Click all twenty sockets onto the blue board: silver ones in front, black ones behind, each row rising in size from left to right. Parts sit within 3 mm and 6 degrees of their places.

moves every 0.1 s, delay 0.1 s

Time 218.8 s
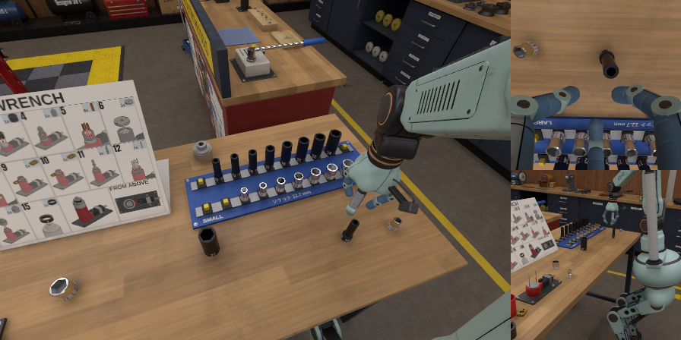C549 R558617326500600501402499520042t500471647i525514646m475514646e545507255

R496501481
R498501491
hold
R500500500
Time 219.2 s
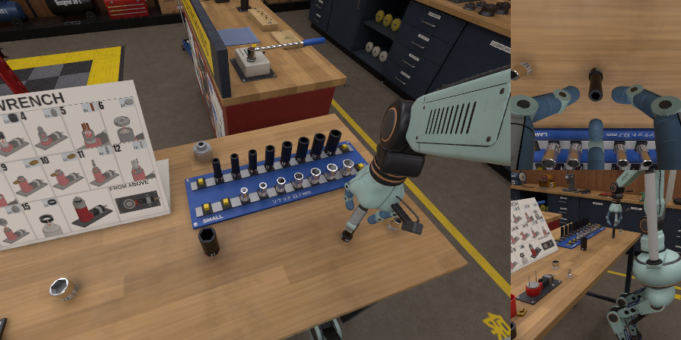C549 R557618318500600501402500521042t500471647i525514646m475514646e544506247

hold
R500501500t500506500i496498500m504497500
R500507500t500512500i491495500m510494500
R500514499t500512500i491494500
R500517499i491494500m510495500
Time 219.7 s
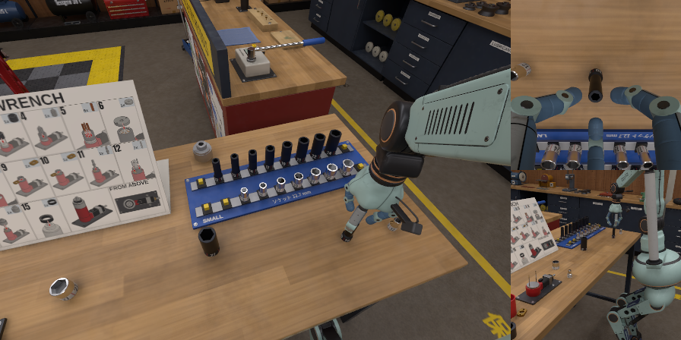C549 R557619318500600500402500521034t500476647i522513646m478512646e544506248

R500516499t500505500i496498500m504498500
R500510500500500499500t500503500i496498500m504498500
Rt500505498i495497498m505497497
R500501500499500500500t500510495i488493493m513493493
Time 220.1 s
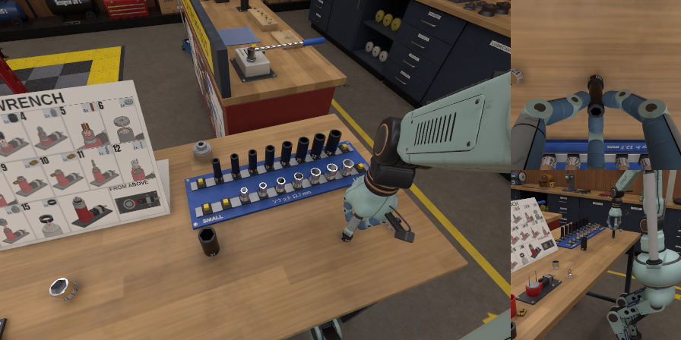C549 R557625318500600500402500521016t500485647i514508646m486508647e544506252

Rt500512493i486492491m515491491
R500500500t500510495i488493493m512492493
hold
Rt500510495i487493493m513492492
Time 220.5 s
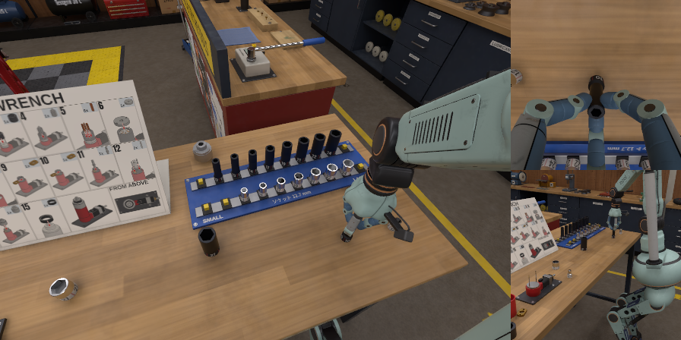C549 R557626318500600499402500521012t500487646i513507645m488507646e544506253

Rt500511494i486493492m514491491
hold
hold
R499491500t500515492i482490488m518489488
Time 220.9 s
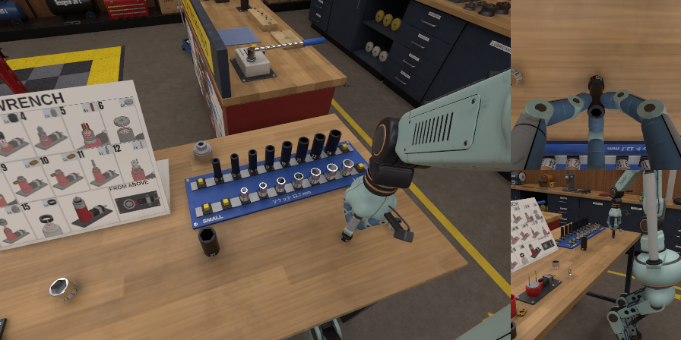C549 R557626318500600499402500521012t500487646i512507645m488507645e544506253

R495481501501500500500i480489487m519488487
R481476502501501500500t500516491
R466475505500502500500i479489486m520487486
R456480507500504500500t500518490i478488485m521486485
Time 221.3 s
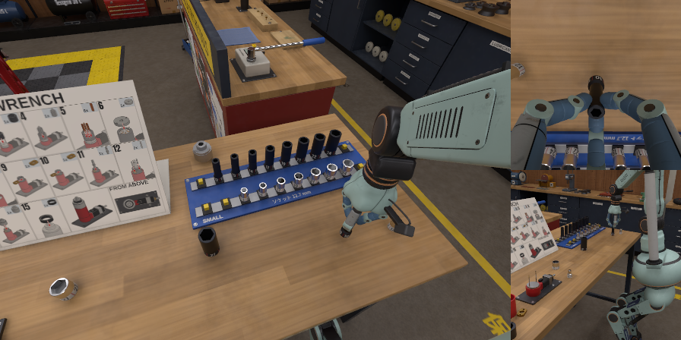C549 R553619318500600500402500522011t500487646i512507645m489507645e544506248

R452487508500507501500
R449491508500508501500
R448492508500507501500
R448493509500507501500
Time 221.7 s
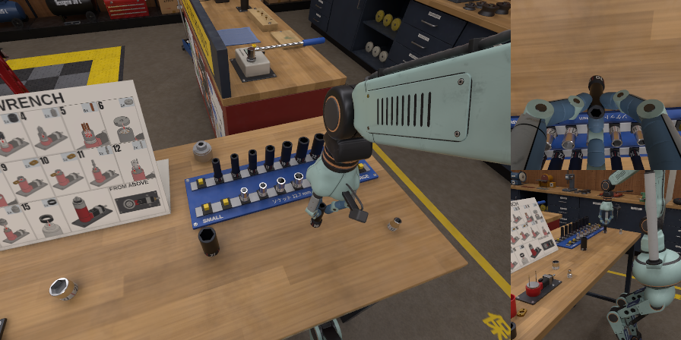C549 R533612322501600500405501530011t500487645i512507645m489507645e548506248

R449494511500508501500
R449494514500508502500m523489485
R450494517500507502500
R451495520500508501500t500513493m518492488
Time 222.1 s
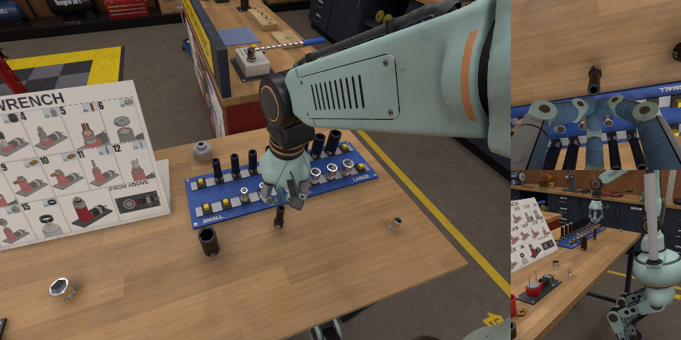C549 R511609326502600501408501540000t500493643i504504641m493502642e547507257

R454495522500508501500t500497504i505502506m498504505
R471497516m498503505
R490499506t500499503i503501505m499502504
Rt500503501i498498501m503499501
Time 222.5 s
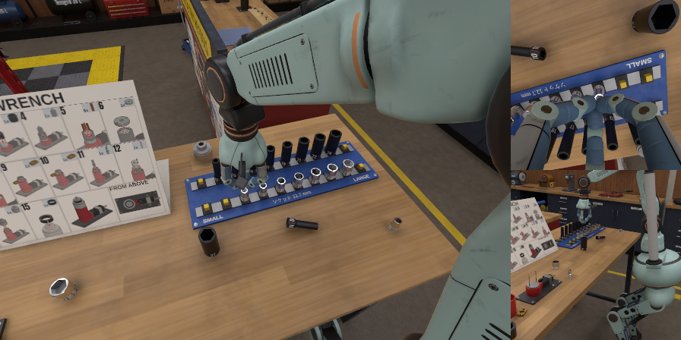C549 R494607334501600500413501549002t500491646i507505645m492504646e540510268

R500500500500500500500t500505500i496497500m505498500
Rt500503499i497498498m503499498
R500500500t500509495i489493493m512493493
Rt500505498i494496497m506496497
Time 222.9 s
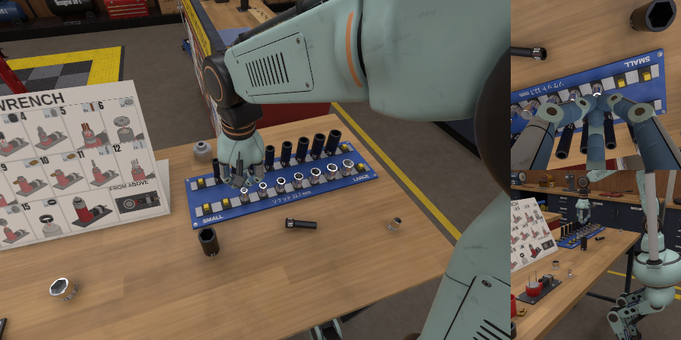C549 R493607335501600500413501549000t500493647i507505647m493504648e539510269

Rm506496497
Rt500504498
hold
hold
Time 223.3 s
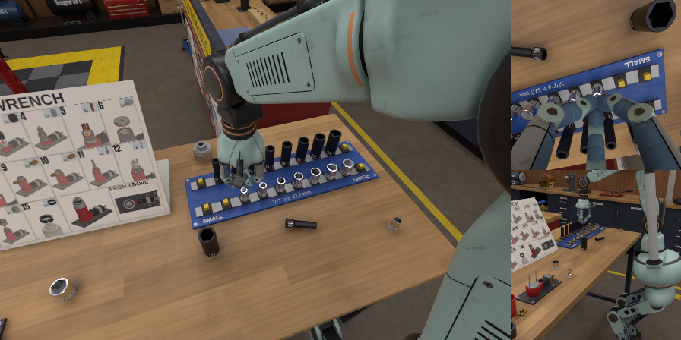C549 R493607335501600500413501549000t500493647i507504647m493504647e539510269

R501501500
R508505498t500502499i497498498m503498498
R517509496500499500500t500493500i505503499m495503499
R530515494500493501500t500485499i514508499m486508499
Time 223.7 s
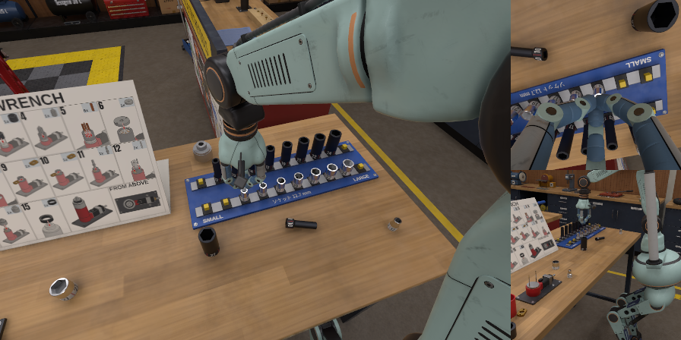C549 R495608334501600500413501549000t500493647i507504647m493504647e540510268

R540520493500487501500t500483500i515509500m485510500
R544522491500484500500t500487500m488507501
R544523491500483499500
R545524491500482499500m497501500
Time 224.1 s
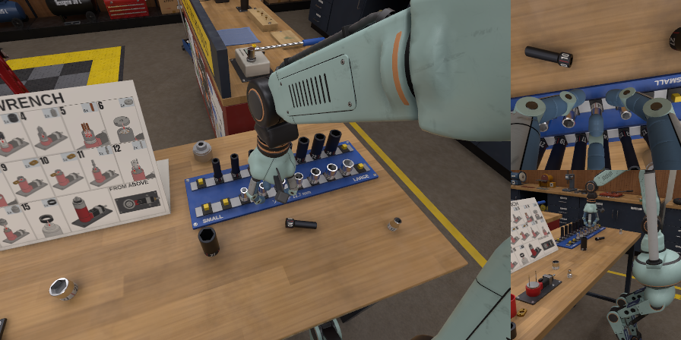C549 R510616331500600500406499534031t500476647i520512647m480512647e543508264

R546523491500483499500
R541521491500487499500
R535518493500491499500
R527514495500495499500
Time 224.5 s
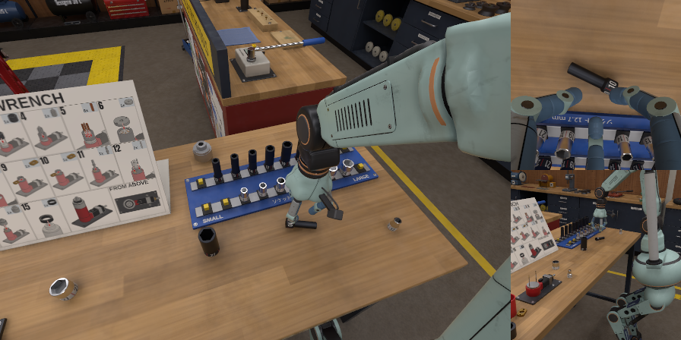C549 R529626327499600500401499511036t500474647i522513647m477513647e545508262

R519509496
R510505498
hold
hold
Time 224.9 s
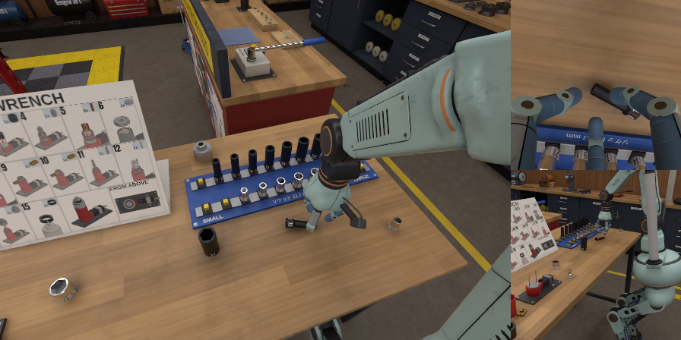C549 R538630325500600500400500506036t500474647i522513647m477513647e545508262

hold
R499508500500499500500
R499516499
R499519499
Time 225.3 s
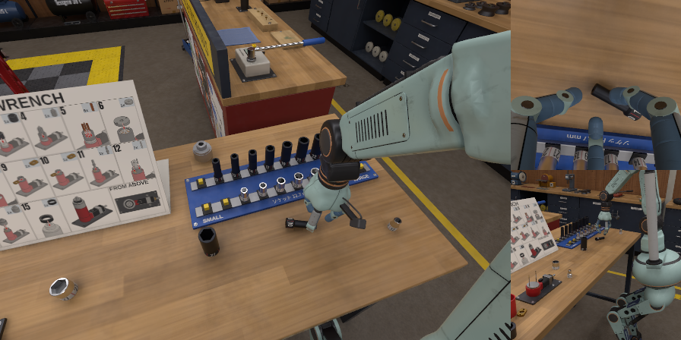C549 R538632326500600500400500506036t500474647i522513647m477513647e545508263

R499516500
R500509500
hold
R500500500
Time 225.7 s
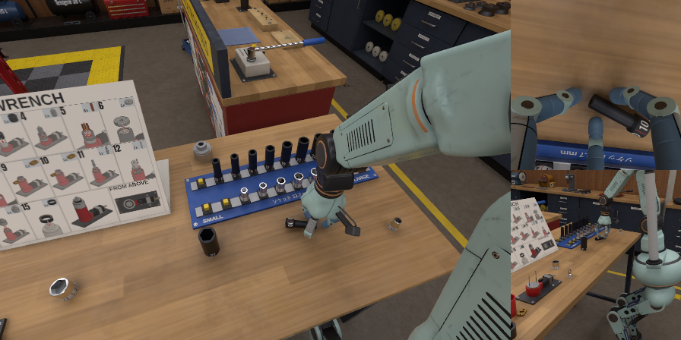C549 R538638325500600500400500505036t500474647i522513647m477513647e544509268

hold
hold
R500501500
R500502500
R500502500
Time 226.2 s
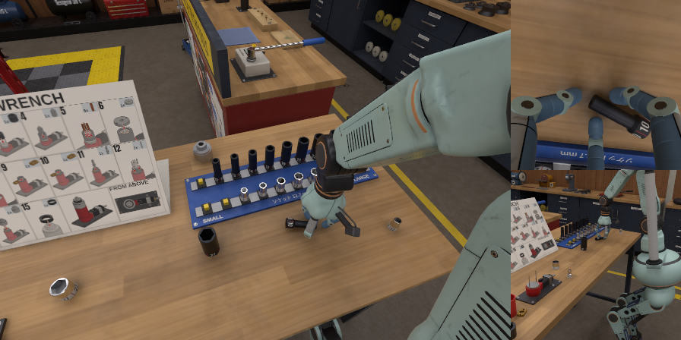C549 R538638325500600500400500505036t500474647i522513647m477513647e544509269

R500502500
R500502500
R500502500
R500503500
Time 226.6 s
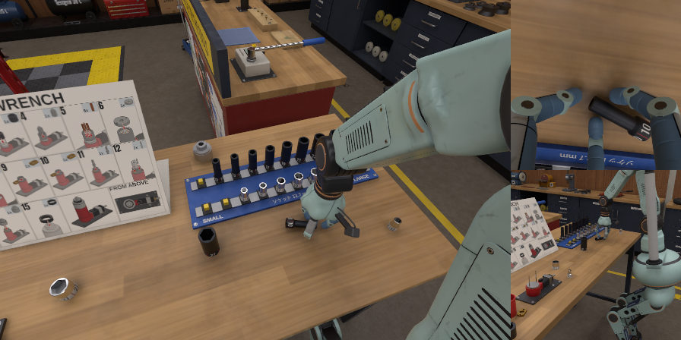C549 R538639325500600500400500505036t500474647i522513647m477513647e544510270

R500503500
R500500500
Ri501500500
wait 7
Ri495497501m505497501
Ri492495498m509495498
Ri491495498m509495498
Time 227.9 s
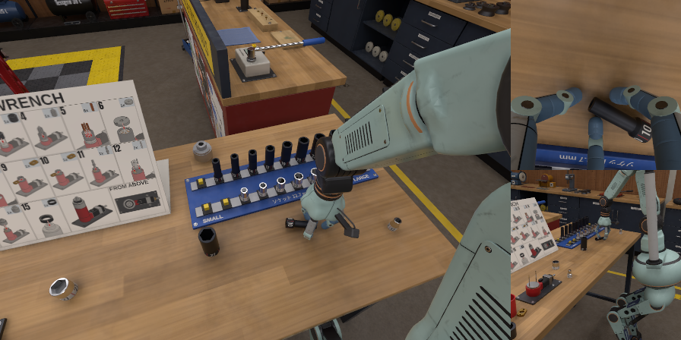C549 R538640325500600500400500505036t500474647i522513647m478513647e544510270

Ri492496497m510494496
Ri494497498m510495496
Rm511495495
Ri494498498m509497496
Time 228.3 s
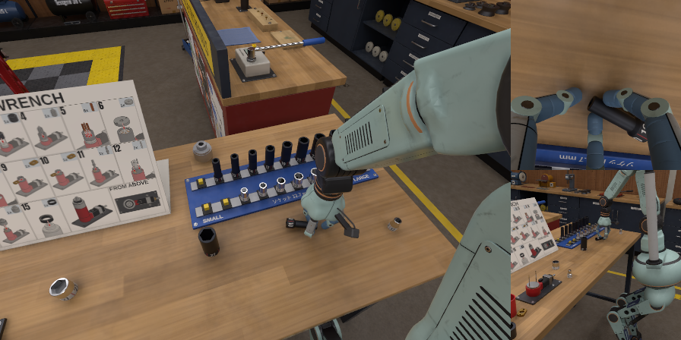C549 R538640325500600500400500505025t500474647i516508646m485507646e544510270

Ri492499497m507498497
Rm506500498
hold
hold
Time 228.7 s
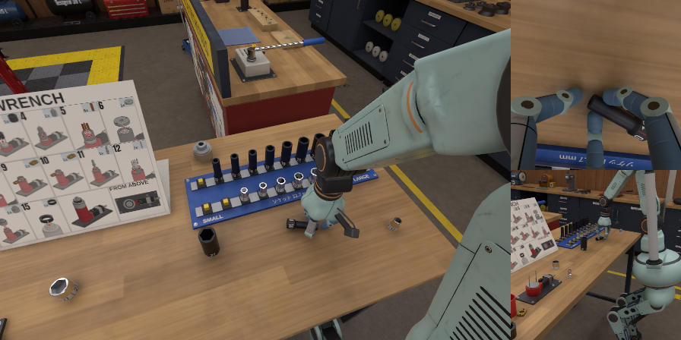C549 R538640325500600500400500505024t500474647i518507646m487506645e544510270

hold
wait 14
Ri506503499m495503499
Ri505503499
Ri505503499m495503499
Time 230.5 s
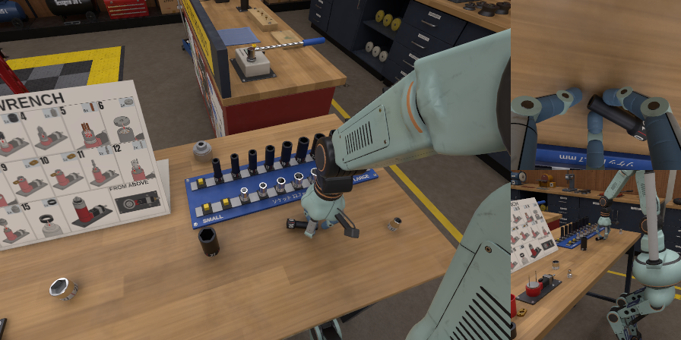C549 R538640325500600500400500505025t500474647i518508646m486507645e544510270

Ri506504500m494504499
Ri503503501m493505502
Ri501502502
Ri499501501m497502503
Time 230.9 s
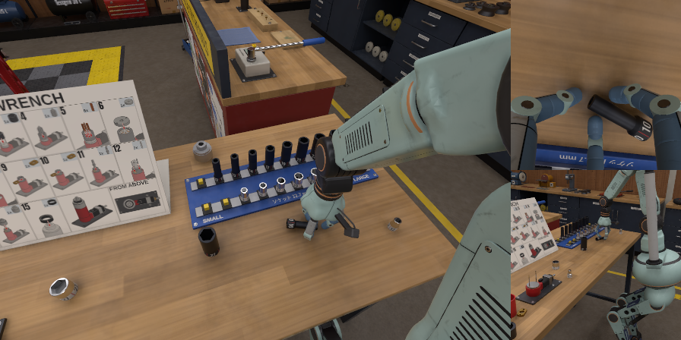C549 R538640325500600500400500505035t500474647i524512645m480511643e544510270

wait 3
Ri499500500
hold
hold
Ri495497501m505497501
Ri492496499m508496499
Ri492496498m508495498
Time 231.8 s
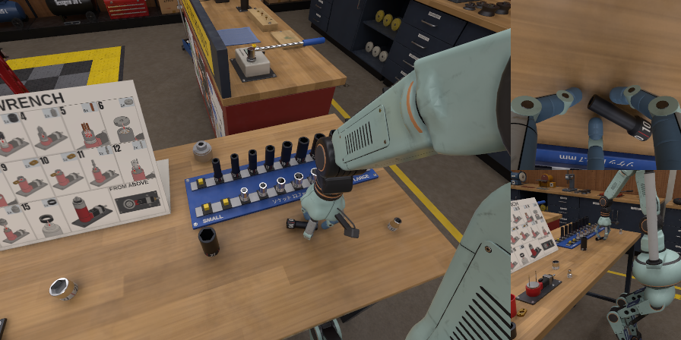C549 R538640325500600500400500505036t500474647i522513647m477513647e544510270

Ri490495497m510495497
Ri491495497m509495497
Ri491495497m509495497
Rm510496496
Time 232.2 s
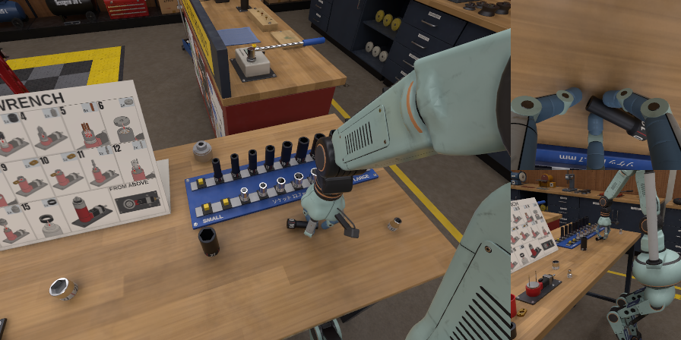C549 R538640325500600500400500505025t500474647i516508646m485508645e544510270

Ri491498497
Rm509499497
hold
Ri490499496
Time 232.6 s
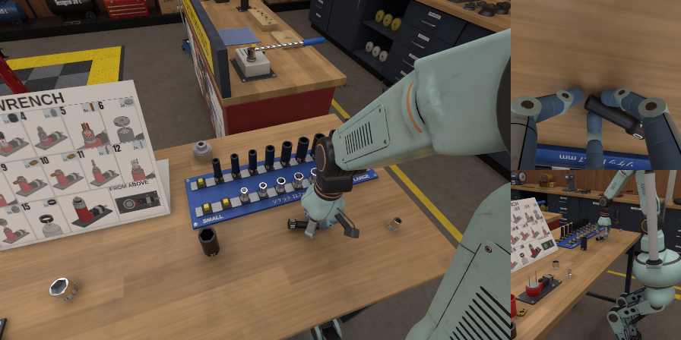C549 R538640325500600500400500505023t500474647i516506646m486506645e544510270

hold
hold
R499497500
R498494500
R498493500
